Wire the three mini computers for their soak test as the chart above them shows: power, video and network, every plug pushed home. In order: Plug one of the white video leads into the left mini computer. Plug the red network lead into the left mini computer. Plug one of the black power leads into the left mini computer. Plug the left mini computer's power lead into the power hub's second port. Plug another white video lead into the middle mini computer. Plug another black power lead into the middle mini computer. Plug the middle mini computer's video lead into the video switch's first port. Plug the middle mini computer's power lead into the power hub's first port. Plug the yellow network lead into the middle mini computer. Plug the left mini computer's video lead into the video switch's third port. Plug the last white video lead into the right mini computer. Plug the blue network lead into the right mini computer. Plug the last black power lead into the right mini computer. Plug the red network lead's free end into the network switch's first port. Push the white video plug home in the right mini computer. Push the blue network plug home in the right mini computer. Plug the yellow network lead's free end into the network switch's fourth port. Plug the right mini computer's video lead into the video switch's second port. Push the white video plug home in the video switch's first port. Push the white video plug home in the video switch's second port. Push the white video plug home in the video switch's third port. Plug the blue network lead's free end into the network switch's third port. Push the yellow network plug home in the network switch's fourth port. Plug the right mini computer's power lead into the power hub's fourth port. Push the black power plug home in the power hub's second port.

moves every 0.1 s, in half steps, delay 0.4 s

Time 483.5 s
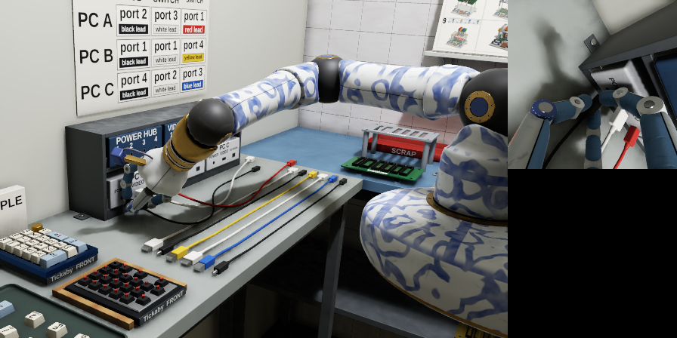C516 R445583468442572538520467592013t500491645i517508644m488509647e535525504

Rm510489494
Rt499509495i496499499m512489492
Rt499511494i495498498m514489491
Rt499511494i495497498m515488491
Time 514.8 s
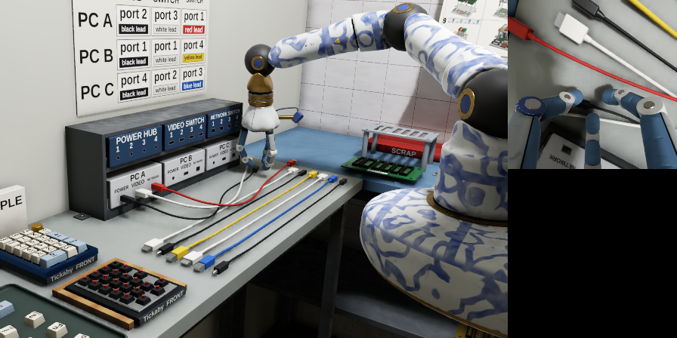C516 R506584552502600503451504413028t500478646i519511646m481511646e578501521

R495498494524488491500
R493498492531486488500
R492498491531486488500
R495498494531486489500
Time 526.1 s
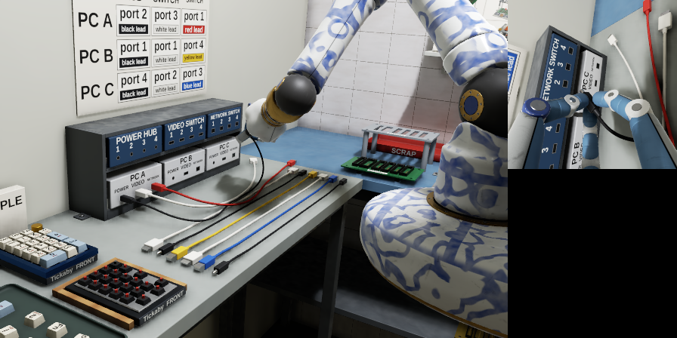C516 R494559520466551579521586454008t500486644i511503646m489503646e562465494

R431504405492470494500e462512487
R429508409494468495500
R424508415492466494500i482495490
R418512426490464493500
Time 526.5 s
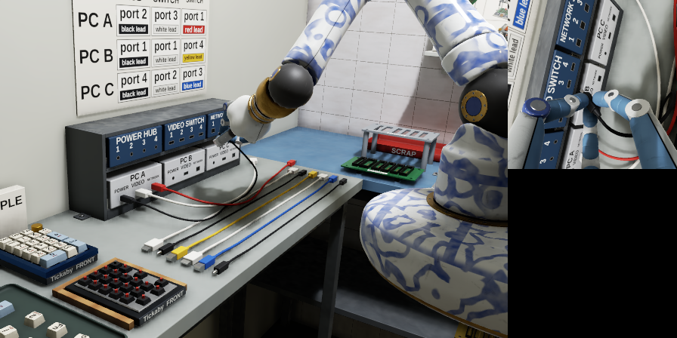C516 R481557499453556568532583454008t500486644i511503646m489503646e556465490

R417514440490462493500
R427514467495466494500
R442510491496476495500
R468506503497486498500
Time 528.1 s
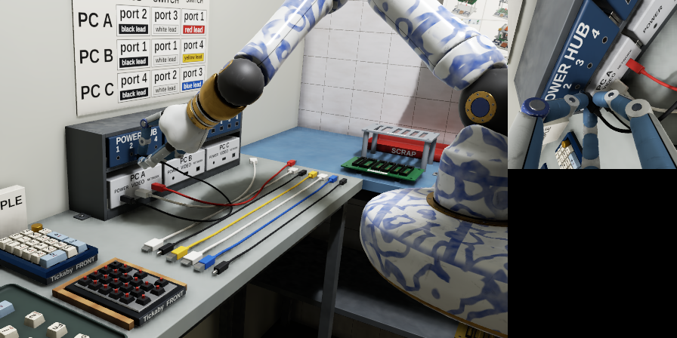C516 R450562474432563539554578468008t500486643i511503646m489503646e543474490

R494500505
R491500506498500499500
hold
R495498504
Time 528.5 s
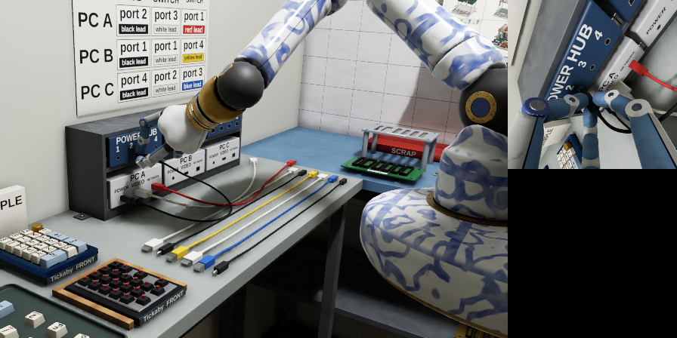C516 R449562474432562540553579469008t500486644i511503646m489503646e543474490

hold
hold
hold
R495500504
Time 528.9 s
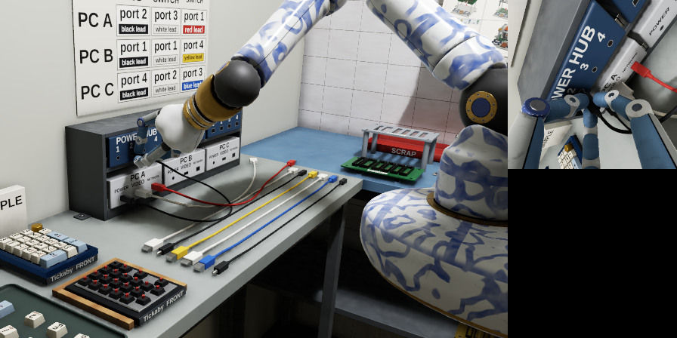C516 R448562475432562539554578468008t500486643i511504646m489503646e543475490

R494500505e498508506
R491500506t500501500
R490500507i482494490
hold
hold
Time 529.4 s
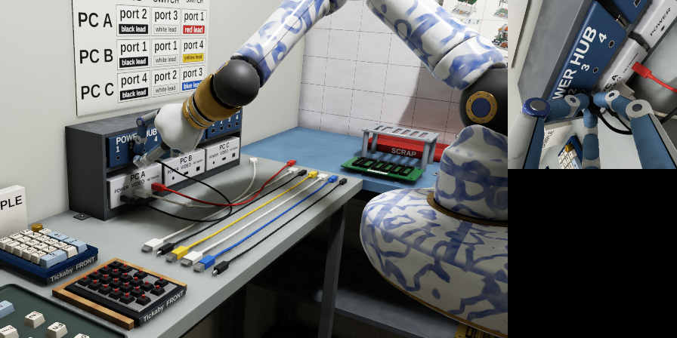C516 R448562475432562539554578468008t500487643i510504646m489504646e543475490

hold
R498500503i491496495m509497495
R500500500i499500500m501500500
Rt500499500i501501500m499500500
Rt500498500i501501500m499501500
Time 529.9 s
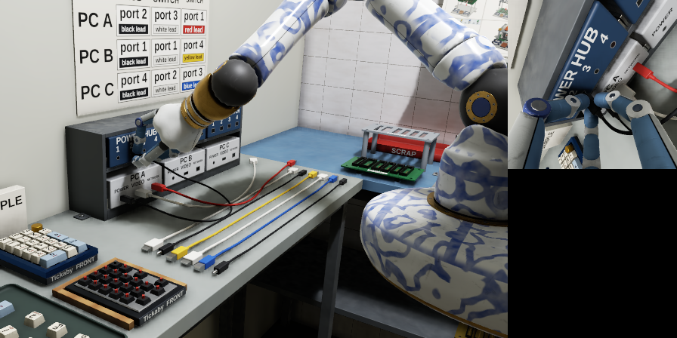C516 R447562475432563539554578468008t500488643i510505646m489505646e543476491

Rt500497500i501501499m499501499
R503500500503500502500t500497500i502501499m498501499
R512502494511500516500
R520504487518500529500t500501500
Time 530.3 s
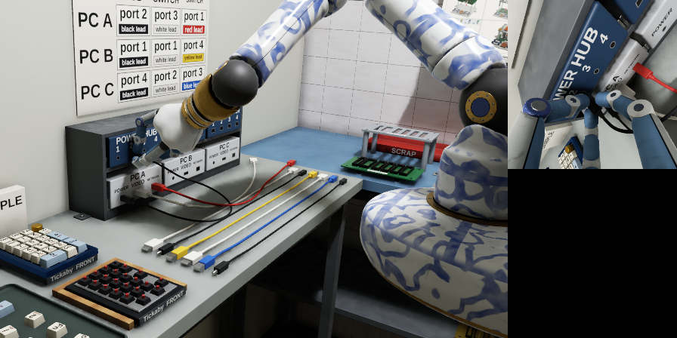C516 R447562475432562539553578468011t500487643i512506647m487505647e543475491

R522506484522498537500i501501500m499501500
R518508483522498537500t500499502i504503501m497503501
R510504490514500525500t500497503
Rt500496503
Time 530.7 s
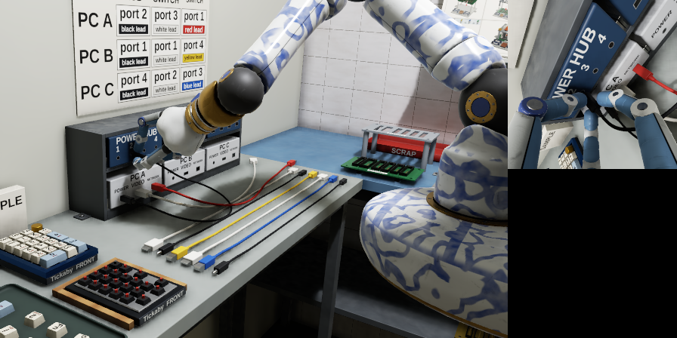C516 R449562475428555542548583472016t500484643i514507646m486506646e542476490

Rt500497501i501501500m499502500
R500500500t500498501
hold
R498504503
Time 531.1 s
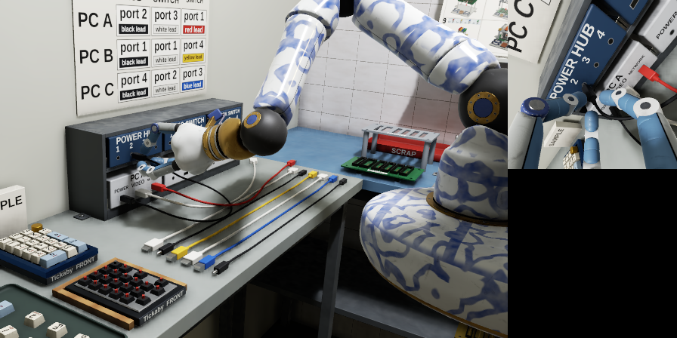C516 R451562472419535547530594483021t500483645i517509647m483509646e536483490

R495508506t500503500i497499500m502499500
Rt500506500i496498500m504498500
Ri496497500
R502500501t500505500i496497500m504498500
Rt500500499i496497500m504498500
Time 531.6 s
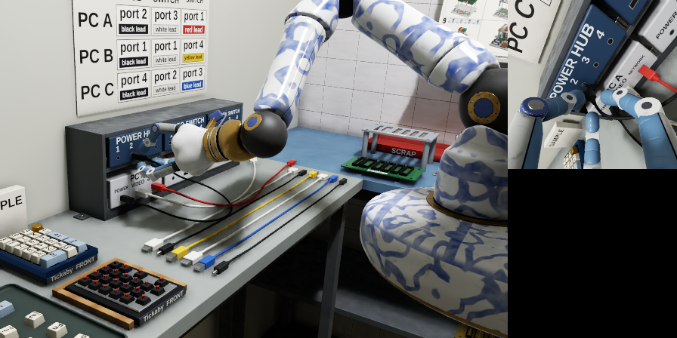C516 R451563473419534547530594483024t500480647i517510647m483510646e535484490

Ri495498500m504498500
Ri495497499m504497500
Ri495497500m504497500
Ri499500500m504497500
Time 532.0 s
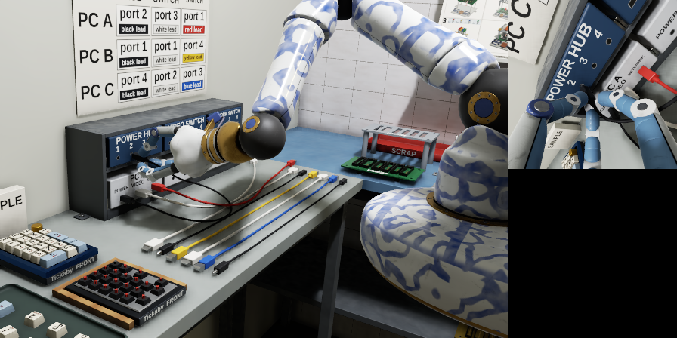C516 R451564473419534547530594483014t500486647i513507647m487508646e535485491

Rm504497500
Rt500502499i496498497m503498498
Rt500504498i492496496m505497496
Rt500503499i494497497m503498497
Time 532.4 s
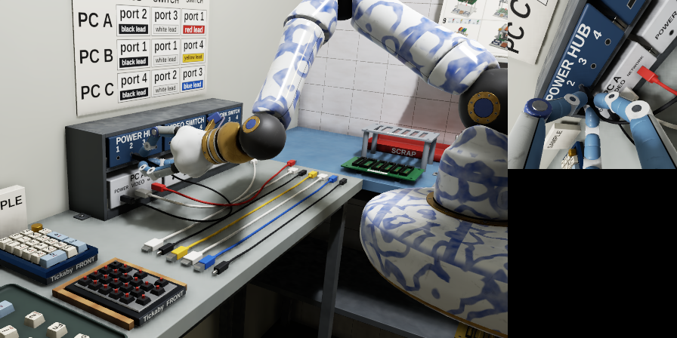C516 R451564473419534547530594483008t500484646i509505647m491505647e535485491

R497494500
R493488502i495497497m504498498
R492488504t500503499
R491492506i494495497m505497497
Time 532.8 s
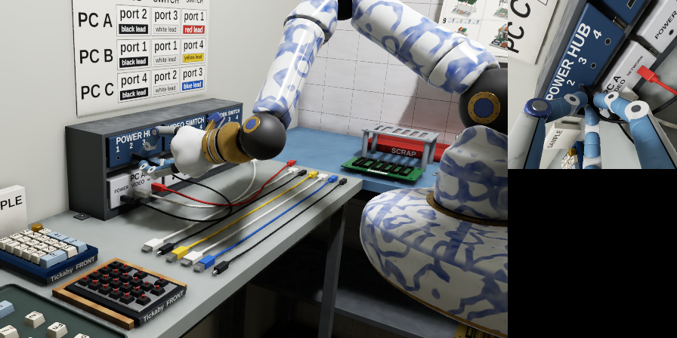C516 R451564473419534547530594483006t500485646i508505646m492504646e535485491

Rt500503499i494495497m506496497
hold
hold
R492498507i494494497
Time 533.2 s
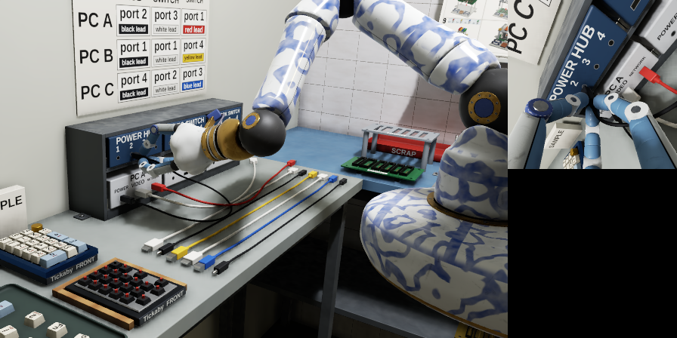C516 R451562473419535547530594483006t500486646i507506646m492505646e536483490

hold
R492496507
R491494508m507496496
Ri494494496
R488496509
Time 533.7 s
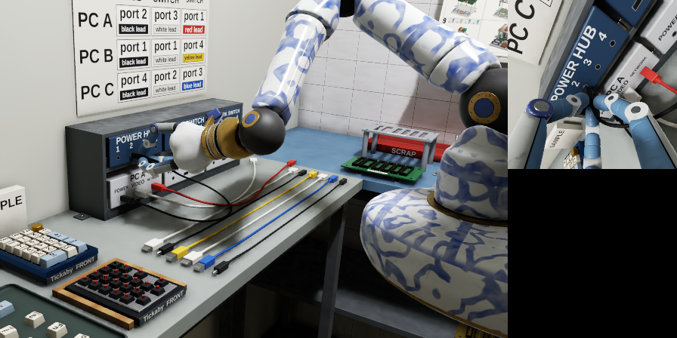C516 R451562473419535547530594483006t500487646i507506646m492505646e536483490

R488496509
R487494510t500503499
hold
R488496509
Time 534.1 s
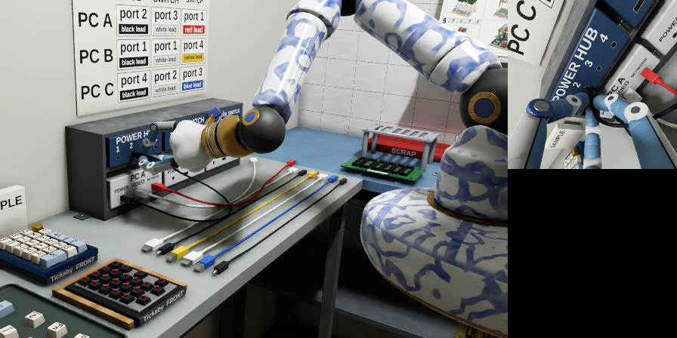C516 R451561473419535547530594483005t500487646i507506646m492505646e536483490

R488498509
R488500509
R488502509
R488504509
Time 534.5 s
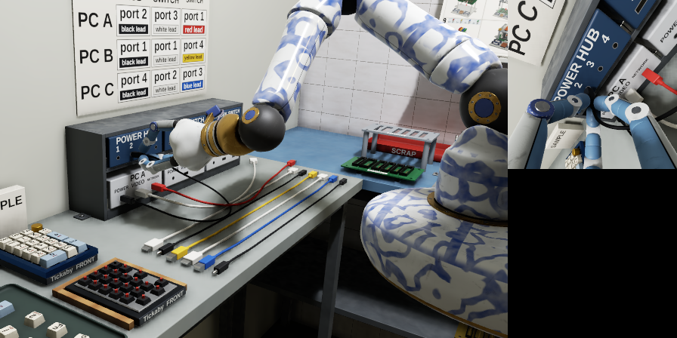C516 R450561473419535547531594483005t500489645i506507646m492506645e537482490

hold
hold
hold
R493500510
R497500508
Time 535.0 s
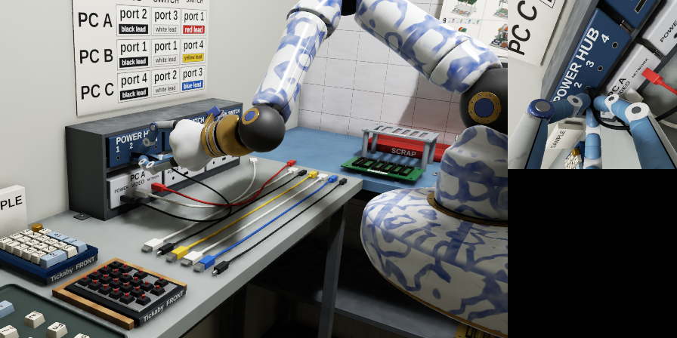C516 R450561473419535547530594483004t500488645i506507646m492506645e536483490

R497502508
R492504507
R491504508
R488500509
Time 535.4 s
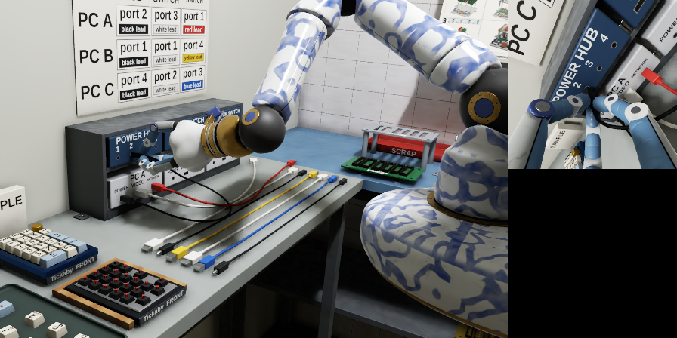C516 R451561473419535547530594483004t500488645i505506645m492506645e536483490

R487496510
hold
R488496509
hold
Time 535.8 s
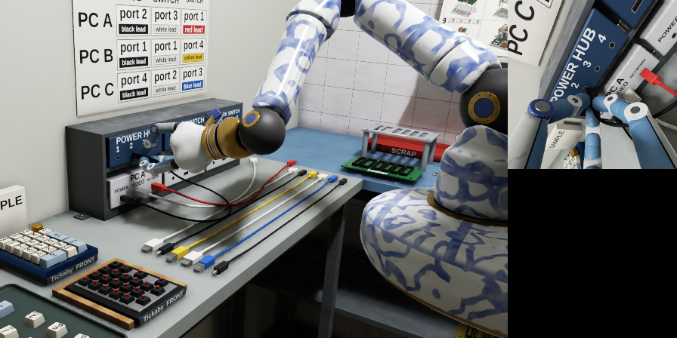C516 R451562474419535547530594483003t500488645i506506645m493506645e536483491

R492494507
hold
R492494507
Rm506494497
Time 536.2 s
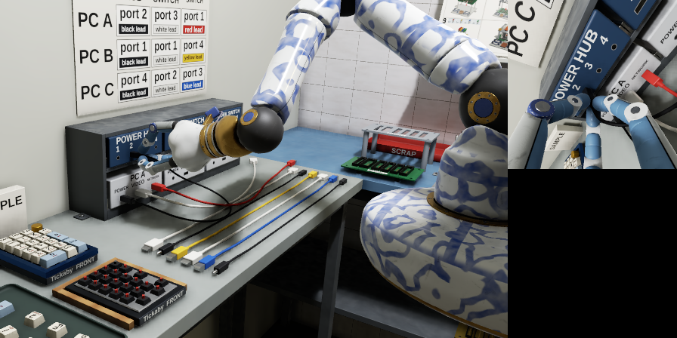C516 R450562474419535547530594483004t500488645i506506645m493506645e536483491

hold
R492498507
R492500507
R492502507
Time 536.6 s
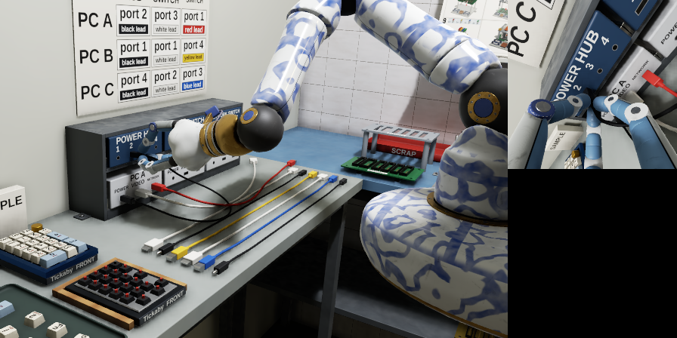C516 R450561474419535547530594483004t500489645i506507646m493507646e537483491

hold
hold
hold
R498500503t500500499i496495497m504496497
R502500501t500497500i502499499m498499499
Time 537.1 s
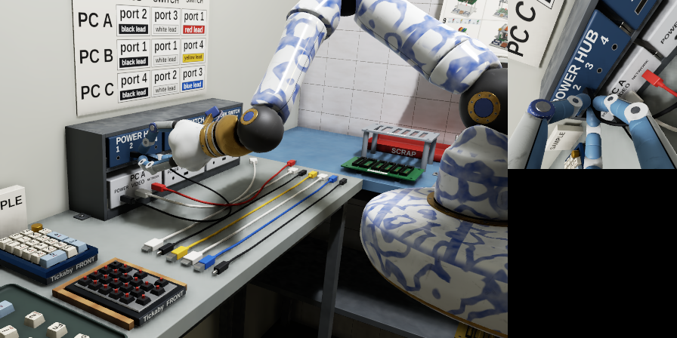C516 R450561474419535547530594483003t500489645i506506646m493506646e537483491

R503500500t500493501i510503501m492503501
R505498496t500492501i512505501m490505501
R506498495t500493501i511505501m490505501
R509498494t500497501i506503501m494503501
R513498492
R514496491
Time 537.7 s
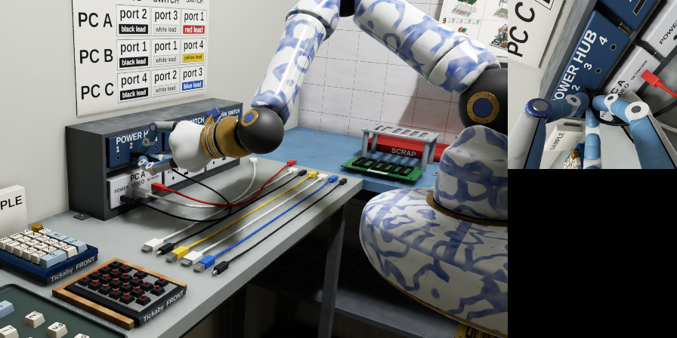C516 R450562474419534547530594483007t500486645i508505645m491506645e536483491

R509496494
hold
hold
R513492492508484493500t500499500i501501500
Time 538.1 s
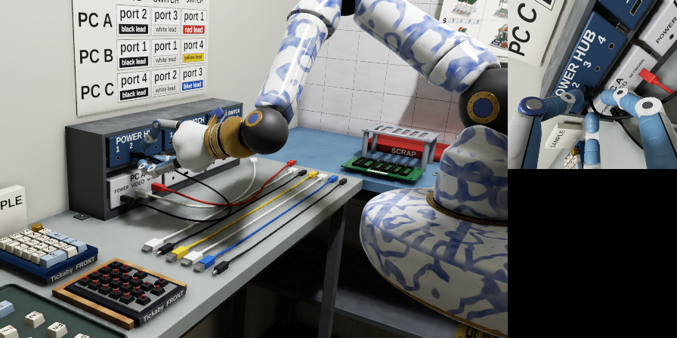C516 R453561473419534547530594483026t500479647i518510647m482510647e537482490

R522484484516468489500
R525480484525454484500
R518486483530444480500t500499500
R515488484533438480500
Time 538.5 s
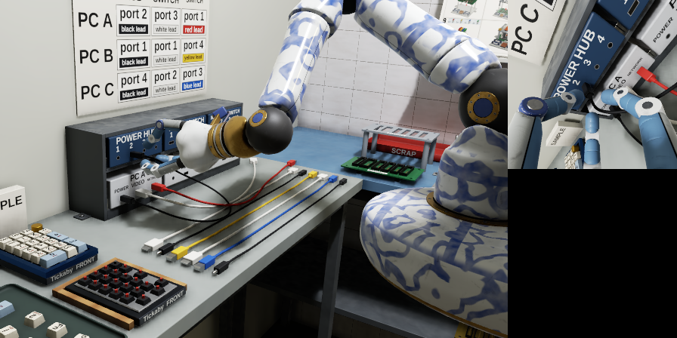C516 R453561472419534547530594483026t500479647i518510647m482511647e537482490

R513488482534434481500
R513490482536434485500
R512492481537436488500
R508494479538436489500
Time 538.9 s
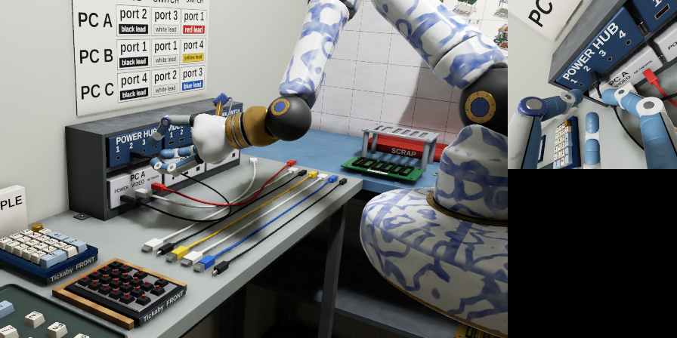C516 R458558468411538524542590514027t500478647i519511647m482511647e550469490

R507494478539434492500
R507498478539434495500
R506500479540434497500
R503504480540436500500
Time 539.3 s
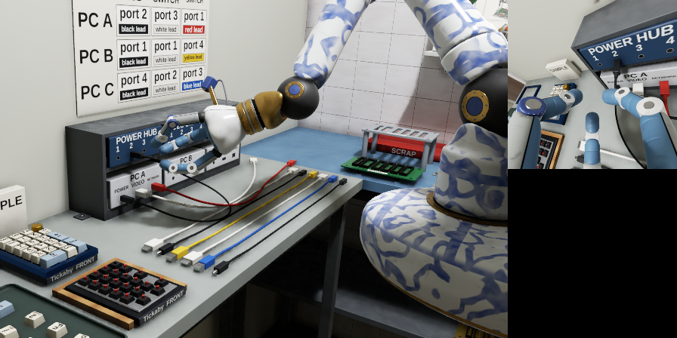C516 R460556463411545494535576555028t500478647i519511647m482510647e561463491

R502506481539436502500
R500508480538436506500
R500512483538436509500
R500516483539436512500
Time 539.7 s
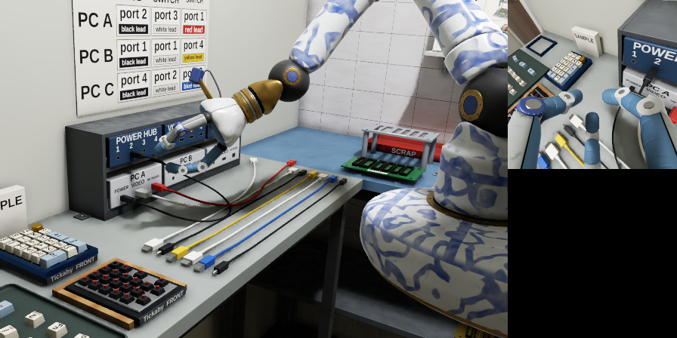C516 R462556457422554469505554584028t500478647i519511647m482510647e567468499

R499520484538436513500
R499524484535436517500
R499528484534436518500
R500534487533438520500
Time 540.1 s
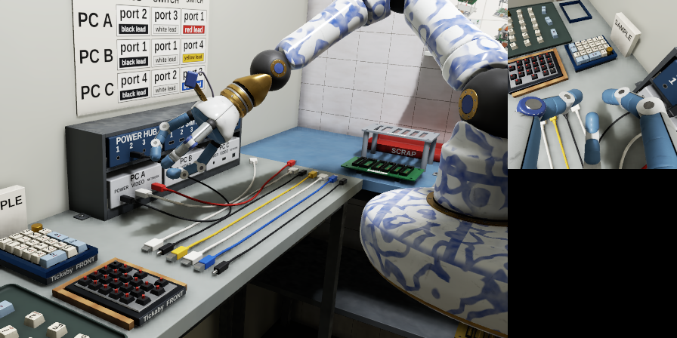C516 R463558453435561455468531589028t500478647i519511647m482510647e569483512

R500538490534438521500e464564501
R500544493532438524500
R501546496531440526500
R500542497523448522500
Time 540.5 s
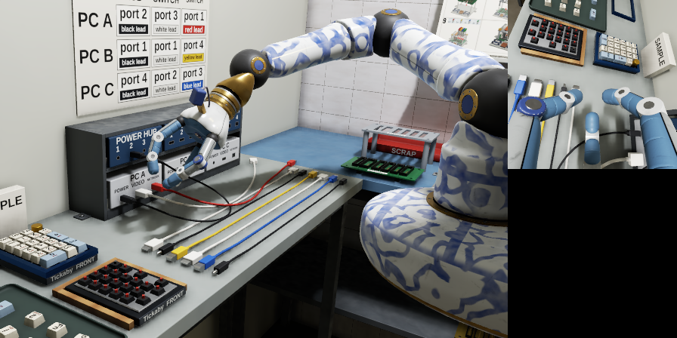C516 R463564450452569445424500565028t500478647i519511647m482510647e564507519

R501534498518460519500
R502522501510478510500
hold
R500500500
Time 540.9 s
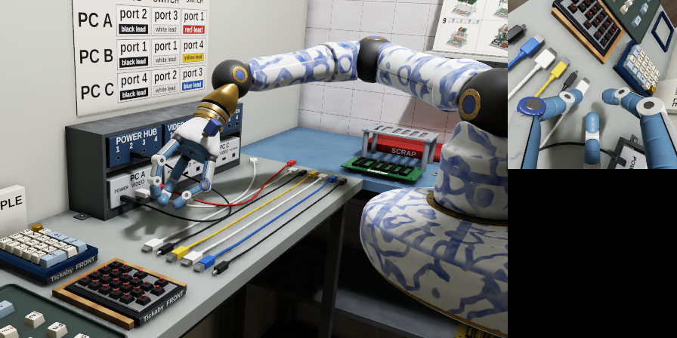C516 R464572448463574443407477530028t500478647i519511647m482510647e559516519

R500498500500500500500
hold
hold
R495510494
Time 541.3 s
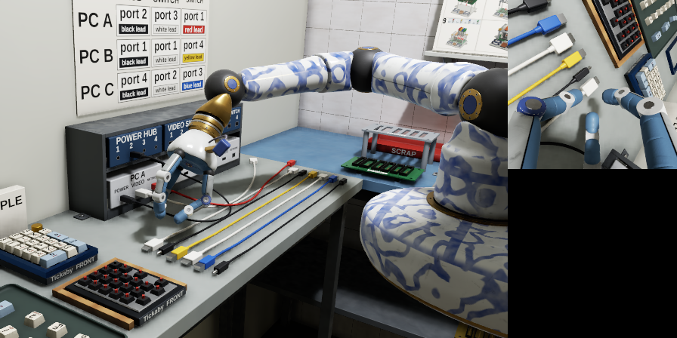C516 R464577448468575443406467510028t500478647i519511647m482510647e557521519

R490522490500502500500e485516494
R487526490
R489526492
R493524492
R496522495
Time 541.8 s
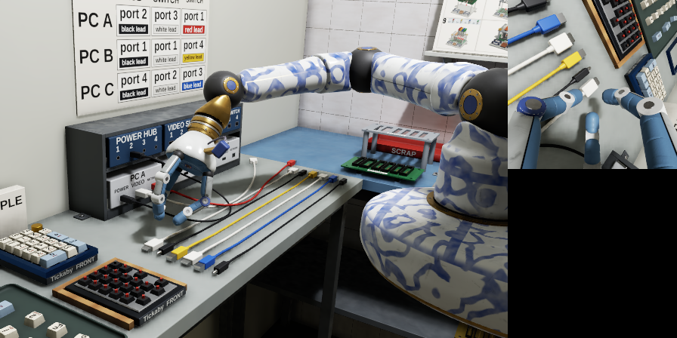C516 R463579448468575443406467510028t500478647i519511647m482510647e557521518

R498516499
R497512500
R492506504
R488502509
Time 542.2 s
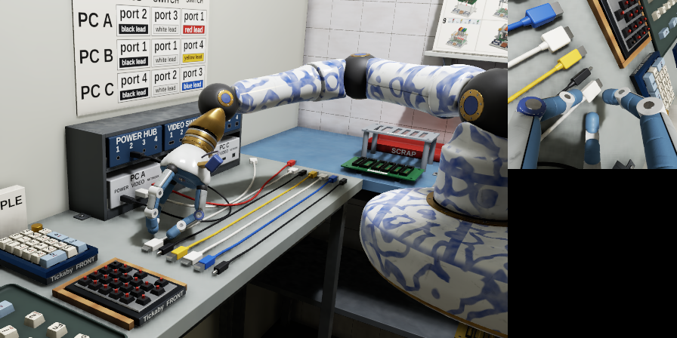C516 R461584446468575443406467510028t500478647i519511647m482510647e554524517

R484502511
R484502508
R489502504
R496500502504500498500
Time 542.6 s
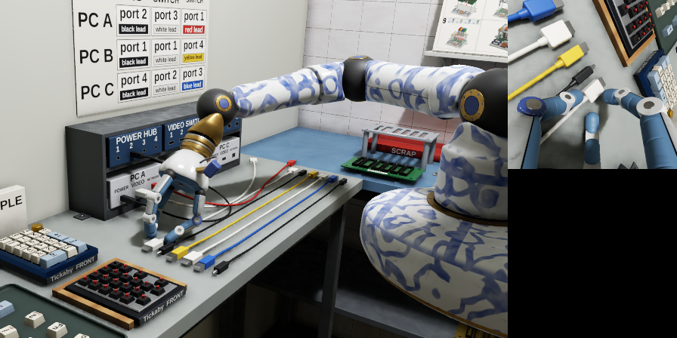C516 R460586447468575443406467511027t500479646i519511647m482510647e553526517

R498494496517500490500e472458484
R497486490533500483500t500498501
R498484486542500477500t500499500e434410448
R499486484544500475500e431418435
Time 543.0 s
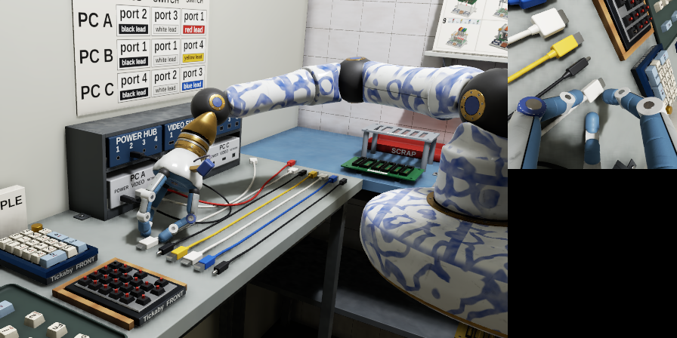C516 R458586448468576443406468510027t500479646i519511647m482510647e551526516

R498490483544500475500e431430425
R499494482544500475500e430444417
R500498480545500474500e430460410
R500500480542500477500e436474409
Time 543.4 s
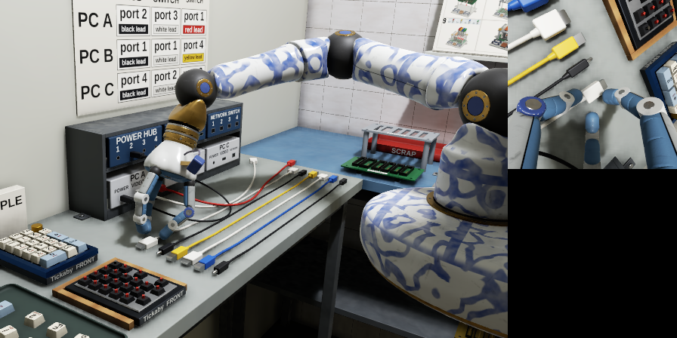C516 R458584446479590462402479504028t500478647i519511647m482510647e543513510

R500500487528500486500
hold
hold
hold
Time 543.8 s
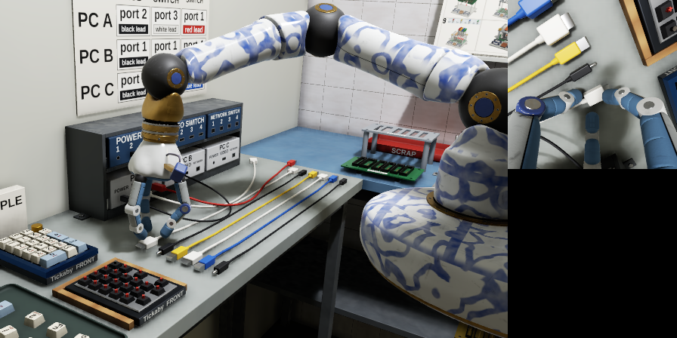C516 R458584443498600495400498500028t500478647i519511647m482510647e526501489

R496506499500508500500
R493510500500512500500
R496514499500510500500
R498514499
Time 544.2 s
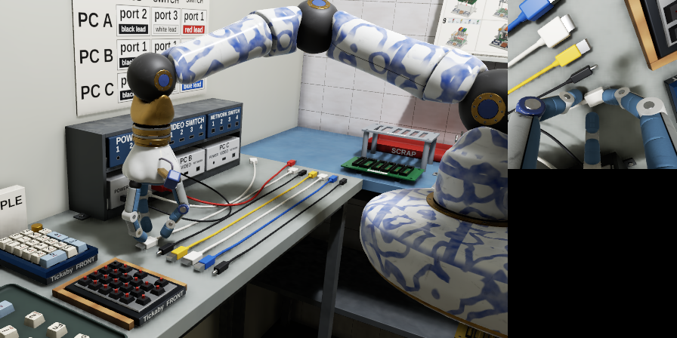C516 R458584443500600500400500500028t500478647i519511647m482510647e524500486

R500512500
R502512501
R502512501
R502514504t500503500i501500501m503498500
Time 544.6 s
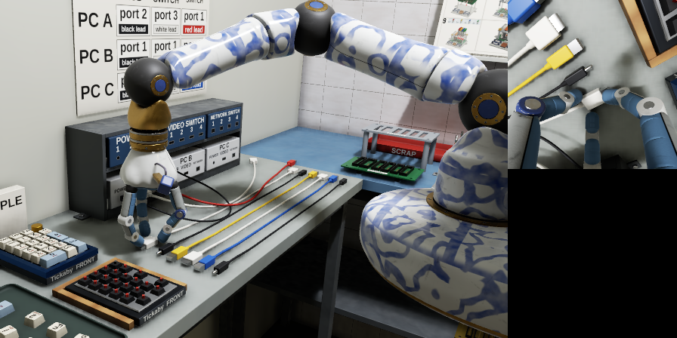C516 R457586442500600500400500506028t500478647i519511646m482510647e523501485

Rt500505500m505497500
R502512504t500505500i502501502
Rt500503500i502501501m501500499
Rt500502498i499499500m504497497
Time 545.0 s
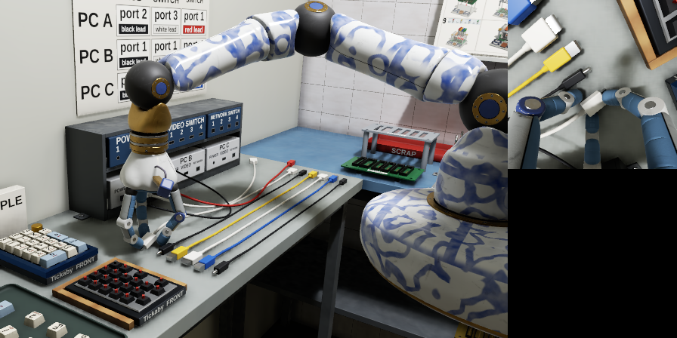C516 R457587442499600499400499506027t500478647i519511645m482510647e523501485

hold
Rt500502499
Ri499500501
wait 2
R503506502488500506500
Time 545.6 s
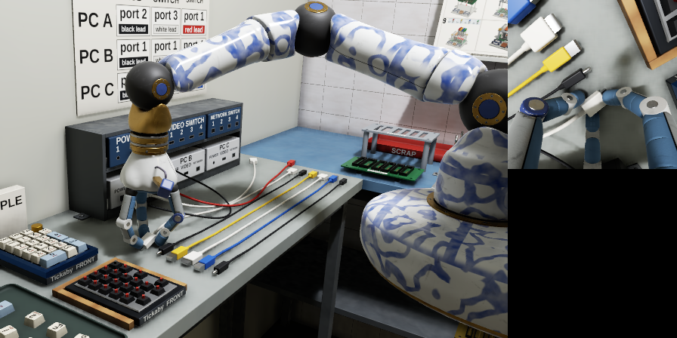C516 R457587442499600499400499506024t500481647i519511644m484509646e523502485

R503500502472500517500
R504498505466500522500m504498499e553518575
R505498504465500524500
R505498504464498525500i499499500m503498499
R505498506462498524500t500501499e564548571
R505500506462500524500e563564565
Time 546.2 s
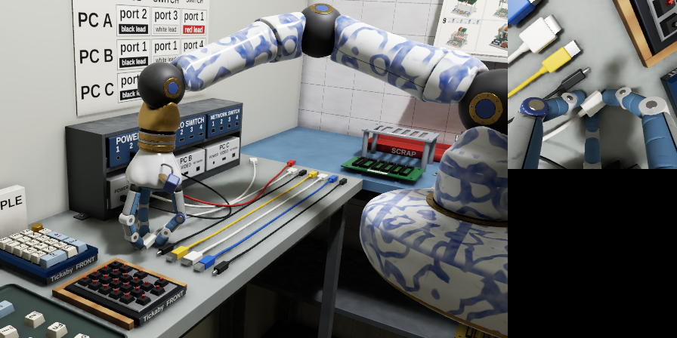C516 R457587442490598484401491507024t500481647i519511645m484510646e529503495

R504500505462500524500e564572558
R504500505464500525500
R504502505464500525500
R504502505464500525500
